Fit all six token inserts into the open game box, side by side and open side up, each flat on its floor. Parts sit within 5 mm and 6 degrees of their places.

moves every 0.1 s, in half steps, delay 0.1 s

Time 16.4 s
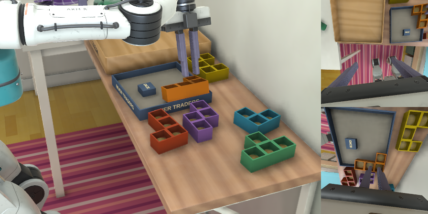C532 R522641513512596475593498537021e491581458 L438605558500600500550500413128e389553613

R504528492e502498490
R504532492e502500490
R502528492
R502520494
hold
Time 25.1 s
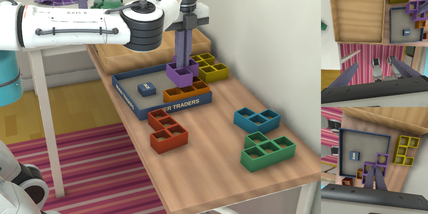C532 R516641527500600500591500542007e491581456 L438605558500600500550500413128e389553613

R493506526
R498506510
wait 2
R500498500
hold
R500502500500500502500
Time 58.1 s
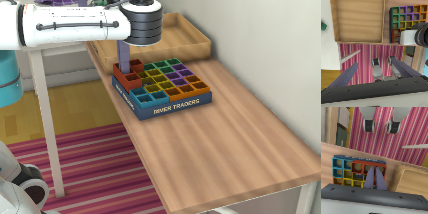C532 R475647529501600500458500591007e491580456 L438605558500600500550500413128e389554613

R500524500
R500518500500498500500
R500512500500498500514
R500506500
hold
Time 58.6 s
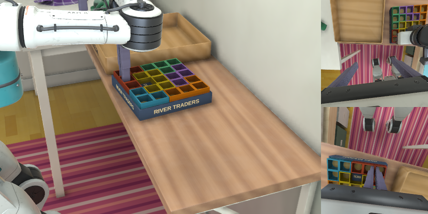C532 R475653529500600500457500590007e491583456 L438605558500600500550500413128e389554613

hold
hold
hold
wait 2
R500484500
R500466498
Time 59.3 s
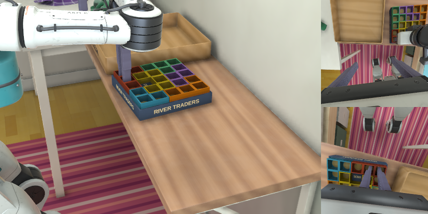C532 R475653529500600500457500590021e491583456 L438605558500600500550500413128e389554613

R502446488500502500500
R503436474
R506452450500504502500
R509468430500504502540e507482430
R509458418498504500540e503472422
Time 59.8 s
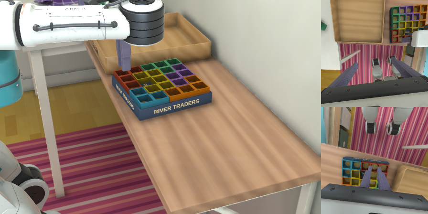C532 R476640521500600501459499591021e492577450 L438605558500600500550500413128e389554613

R509438418498506500540
R507434420498506500540
R507438426498504500540
R506454446498504502500
R505472468
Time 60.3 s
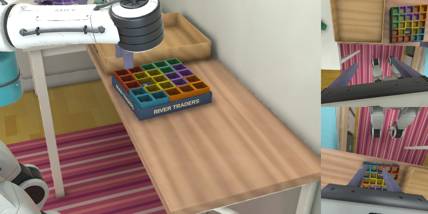C532 R478624500501600501464500593065e491570428 L438605558500600500550500413128e389554613

R503488486
hold
hold
hold
R500500500
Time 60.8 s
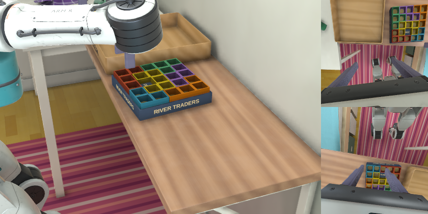C532 R478621497500600500464500593080e491569424 L438605558500600500550500413128e389554613

hold
hold
hold
hold
hold
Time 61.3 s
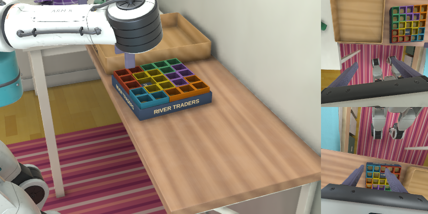C532 R478621497500600500464500593080e491569424 L438605558500600500550500413128e389554613

done
